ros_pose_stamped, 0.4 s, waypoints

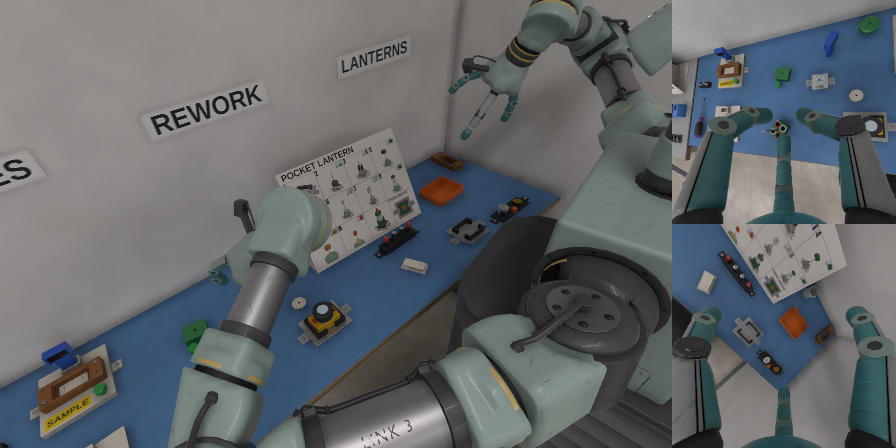R 385 -280 389, 49 -9 -87, 23 -95 23, 142, tips 0 -82 147, 71 41 147, -71 41 147. L 494 356 282, 62 19 -76, 29 -96 -1, 33, tips 0 25 147, 21 -12 147, -21 -12 147. Base. Camera 64 497 717, 58 -52 -63, -72 -68 -10
right_pose: {position: {x: 0.3854, y: -0.2796, z: 0.3895}, orientation: {x: 0.956, y: 0.142, z: 0.244, w: 0.084}}
right_gripper: {position: 0.1421}
right_thumb: {thumb_x: 0.0000, thumb_y: -0.0819, thumb_z: 0.1467}
right_index: {index_x: 0.0707, index_y: 0.0408, index_z: 0.1467}
right_middle: {middle_x: -0.0708, middle_y: 0.0408, middle_z: 0.1467}
left_pose: {position: {x: 0.4941, y: 0.3563, z: 0.2817}, orientation: {x: -0.928, y: -0.133, z: -0.343, w: 0.056}}
left_gripper: {position: 0.0325}
left_thumb: {thumb_x: 0.0000, thumb_y: 0.0246, thumb_z: 0.1466}
left_index: {index_x: 0.0207, index_y: -0.0119, index_z: 0.1468}
left_middle: {middle_x: -0.0211, middle_y: -0.0122, middle_z: 0.1467}
base: {forward: 0.0000, left: 0.0000, turn_left: 0.000}

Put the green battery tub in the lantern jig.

right_pose: {position: {x: 0.3857, y: -0.2790, z: 0.3896}, orientation: {x: 0.955, y: 0.143, z: 0.244, w: 0.085}}
right_thumb: {thumb_x: 0.0000, thumb_y: -0.0818, thumb_z: 0.1467}
right_index: {index_x: 0.0707, index_y: 0.0408, index_z: 0.1468}
right_middle: {middle_x: -0.0707, middle_y: 0.0408, middle_z: 0.1468}
left_pose: {position: {x: 0.4944, y: 0.3568, z: 0.2813}, orientation: {x: -0.928, y: -0.133, z: -0.343, w: 0.056}}
left_thumb: {thumb_x: 0.0000, thumb_y: 0.0239, thumb_z: 0.1460}
left_index: {index_x: 0.0210, index_y: -0.0120, index_z: 0.1469}
left_middle: {middle_x: -0.0210, middle_y: -0.0120, middle_z: 0.1469}
base: {forward: 0.0025, left: -0.0251, turn_left: 0.185}
